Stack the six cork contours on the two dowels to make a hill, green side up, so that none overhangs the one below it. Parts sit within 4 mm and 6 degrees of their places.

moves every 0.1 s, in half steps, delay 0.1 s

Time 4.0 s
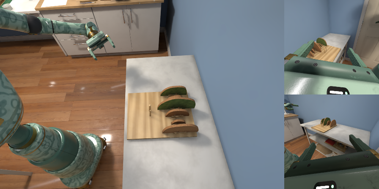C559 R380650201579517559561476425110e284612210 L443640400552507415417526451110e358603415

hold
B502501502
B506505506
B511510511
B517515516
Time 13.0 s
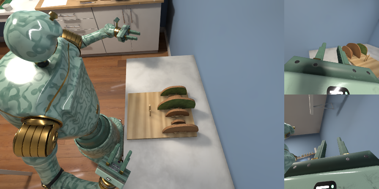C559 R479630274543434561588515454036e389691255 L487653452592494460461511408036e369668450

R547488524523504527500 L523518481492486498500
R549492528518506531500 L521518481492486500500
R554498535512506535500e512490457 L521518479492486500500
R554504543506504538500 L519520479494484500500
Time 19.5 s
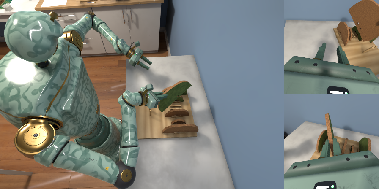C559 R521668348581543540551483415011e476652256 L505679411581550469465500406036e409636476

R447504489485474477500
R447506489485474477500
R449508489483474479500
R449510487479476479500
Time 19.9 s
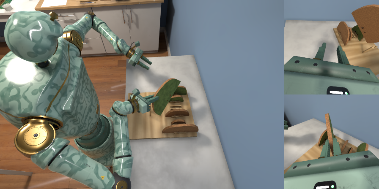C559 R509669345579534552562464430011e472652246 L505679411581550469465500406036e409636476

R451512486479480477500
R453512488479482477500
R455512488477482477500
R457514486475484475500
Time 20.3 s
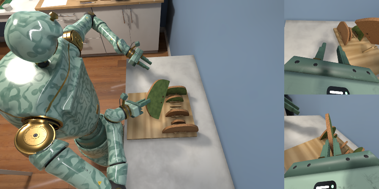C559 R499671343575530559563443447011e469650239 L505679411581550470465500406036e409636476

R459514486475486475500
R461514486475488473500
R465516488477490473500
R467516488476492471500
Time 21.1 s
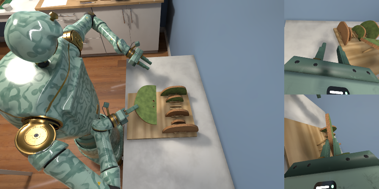C559 R484678337577520561537409483011e465653236 L505679411581550470465500406036e409636476

R480520491480498467500
R484520493484498471500
R488522495489500473500
R494522496491500478500
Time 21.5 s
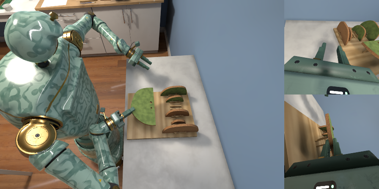C559 R480683335580509560514401496011e463657238 L505679411581550470465500406036e409636476

R496518498493500482500
R498510500495500490500
hold
hold
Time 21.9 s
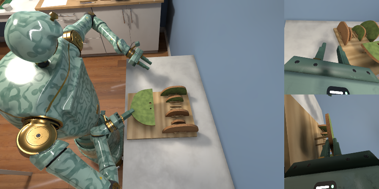C559 R479686335580503560504400500011e462660239 L505679411581550470465500406036e409636476

R500500500500500498500
hold
hold
hold
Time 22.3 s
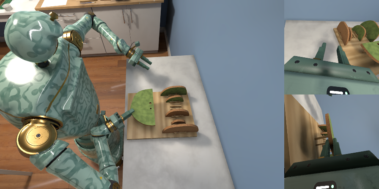C559 R479686335580503560503400500011e462660239 L505679411581550470465500406036e409636476

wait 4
R496510500e502502506
R494520502
R496520502
R498518500500500502500
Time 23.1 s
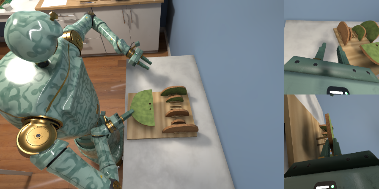C559 R478689335580502560503400500011e462661240 L505679411581550470465500406036e409636476

R500516500
R500516500
R498510500
hold
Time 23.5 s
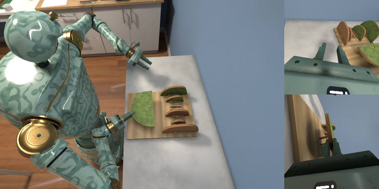C559 R478693335580503560504400500011e462663241 L505679411581550470465500406036e409636476

R500500498
hold
hold
hold
R500516500500500502500
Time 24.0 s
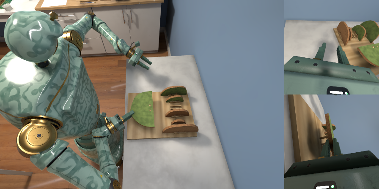C559 R478693335580503560504400500011e462663241 L505679411581550470465500406036e409636476

R500530500500500506524
R500522500
hold
R498500500
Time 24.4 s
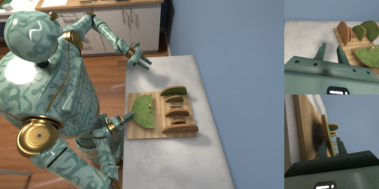C559 R479697335580505560506400500035e461664242 L505679411581550470465500406036e409636476

R498500500500500500523
hold
hold
hold
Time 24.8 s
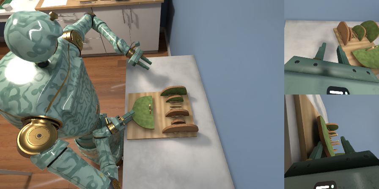C559 R478697335580505560506400500058e461664242 L505679411581550470465500406036e409636476

R500498500500500500524
hold
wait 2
R498500498
R492500494
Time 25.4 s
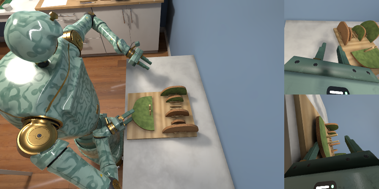C559 R479697335580505560507400500082e461664242 L505679411581550470465500406036e409636476

R483500489
R471500477
R462498470502500502500 L500498496
R474486467510498507500e472492459 L505494480500500504500
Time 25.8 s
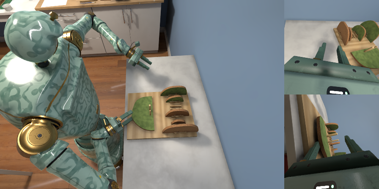C559 R475697333580505560507400500082e459665239 L505679411581550470465500406036e409636476

R494476466519498515490e475476449 L510490459500500508500
R510474463525498519500e475466447 L515488441501500512500
R518476465529496521491e473462447 L517486433499500512500
R524478463529498521500e475462451 L518486427499500512500
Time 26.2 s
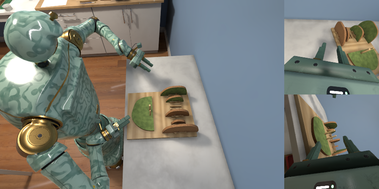C559 R473693325579506562517402488072e453660230 L507678403578554470465498406036e415645472

R526478463529500521491 L518486425501500512500
R528480463529502521500 L518486423501500512500
R530480462531504522491 L518488423499498514500
R532482462529506523500 L516488423499496514500
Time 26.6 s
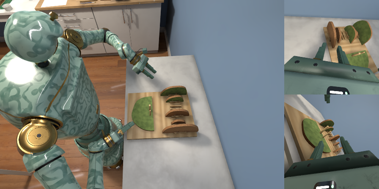C559 R479689317578505563532411467054e449652220 L512675386573561469465495407036e431658461

R534482460527508521491 L516488423501496512500
R536484458527510521500 L518488423501496512500
R536486458527510523500 L518490423499496512500
R536486458525512523500 L518492425499494512500e562506417
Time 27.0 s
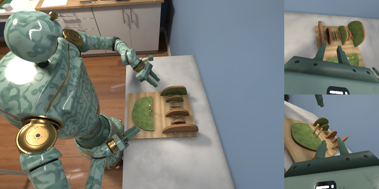C559 R486685309580505559543427447036e444645214 L516672369567568471468491406036e449663445

R536486458525514523500 L518492425501492512500e556502413
R536488456523516525500 L516492423501492510500e552494411
R538490454521516525500 L516492423501492510500e548490413
R536490456519514527500 L518494423503490510500e542486412
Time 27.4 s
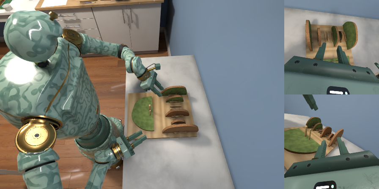C559 R494683299585509552549447430036e439639210 L520671352563574474474488404036e462663427

R536490456517514527500 L518496425505488510500e535480410
R534494452516516529500 L518496425504486508500e529478408
R532496450516516529500 L520498425504486506500e523476407
R528496451514514531500 L522502427506484506500
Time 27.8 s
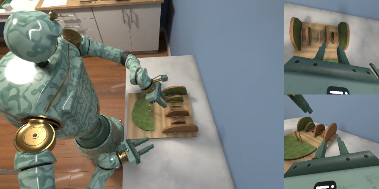C559 R502681289587521544549468419036e434633206 L524670335559579482484490402036e470659407

R524496453512514531500 L522506429508482506500
R518496457512512531500 L525510433508482504500
R516496461510510532500 L527516441508484504500
R513496471507508528500 L526522459508488502500
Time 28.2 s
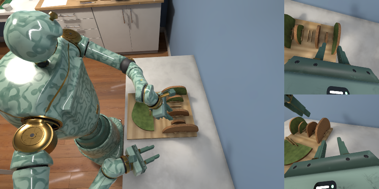C559 R508681279584537539546488412036e428627203 L529672320557582495497496400036e473652386

R509496482507506524500 L525526475506492500500
R505498490503504514500 L517518489
R502498496 L506508498500498498500
R498500500500500502500
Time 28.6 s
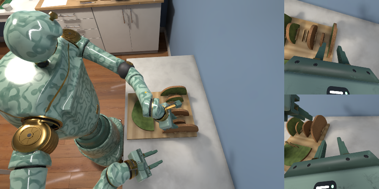C559 R510680274579549537543500410036e425624202 L534676313556583503504501400036e472647375

L500500500
hold
hold
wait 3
R498498502 L498498502
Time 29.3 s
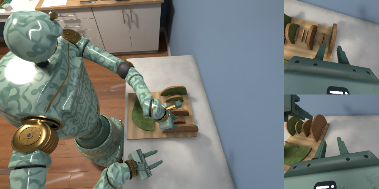C559 R510680274578550537543500410036e425624202 L535676313557582503504501400036e472647375

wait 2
R500498500
hold
L508512500
L522536499500502500500
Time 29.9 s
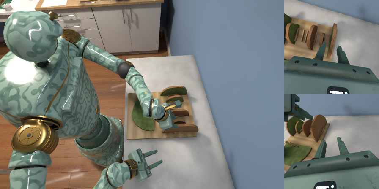C559 R510680274578550537543500410036e425624202 L534676313557582503504500400036e472647375

L530548498
L528544499
L518530499
hold
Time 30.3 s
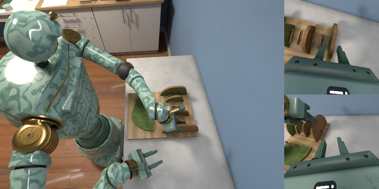C559 R510680274578550537543500410036e425624202 L540685313556583503503501400036e472647373

hold
hold
L500500500500500500464
hold
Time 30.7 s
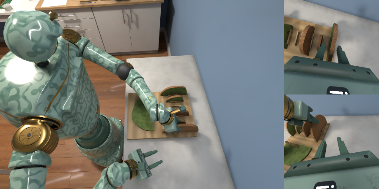C559 R510680274578550537543500410036e425624202 L541687313557582502503501400036e471647373

hold
hold
L500488500
L500470500
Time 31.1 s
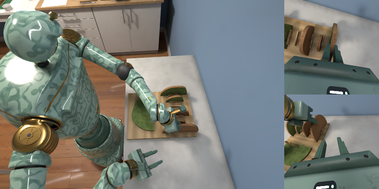C559 R510680274578550537543500410036e425624202 L541687313557582502503501400011e471647373

L500458500498506496500
L500456500495514486500
L502456502493520478500
L500454504493524474500
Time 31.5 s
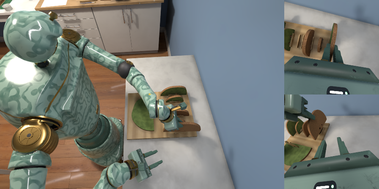C559 R510680274578550537543500410036e425624202 L541679313560580498498499400011e473646376

L495452510495526474500
L489452517497528476500
L483458523497530476500
L477466527497530476500
